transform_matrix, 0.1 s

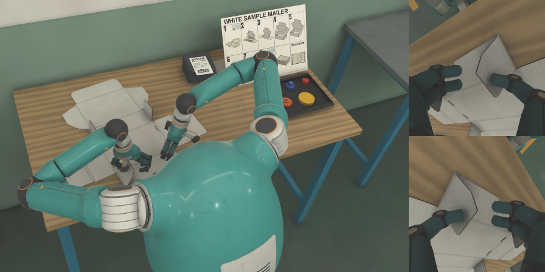R 346 -83 857, -1 24 -97, -59 78 20, 38, tips 0 -27 131, 12 28 130, -12 28 130. L 347 59 857, -1 -24 -97, 60 78 -19, 39, tips 0 28 130, 12 -28 130, -12 -28 130. Base. Camera -516 472 2123, 52 -42 -75, -54 -83 10
right matrix: -0.807 -0.591 -0.014 0.346 -0.577 0.782 0.236 -0.083 -0.129 0.199 -0.972 0.857; gripper: 0.038; thumb: 0.000 -0.027 0.131; index: 0.012 0.028 0.130; middle: -0.012 0.028 0.130
left matrix: -0.804 0.595 -0.009 0.347 0.580 0.780 -0.235 0.059 -0.133 -0.194 -0.972 0.857; gripper: 0.039; thumb: 0.000 0.028 0.130; index: 0.012 -0.028 0.130; middle: -0.012 -0.028 0.130
base: 0.000 0.000 0.000

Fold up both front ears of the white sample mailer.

right matrix: -0.700 -0.714 -0.012 0.343 -0.688 0.671 0.276 -0.073 -0.189 0.202 -0.961 0.847; gripper: 0.040; thumb: 0.000 -0.030 0.131; index: 0.012 0.028 0.131; middle: -0.012 0.028 0.131
left matrix: -0.698 0.716 -0.013 0.344 0.692 0.669 -0.269 0.050 -0.185 -0.197 -0.963 0.848; gripper: 0.041; thumb: 0.000 0.030 0.131; index: 0.012 -0.028 0.131; middle: -0.012 -0.028 0.131
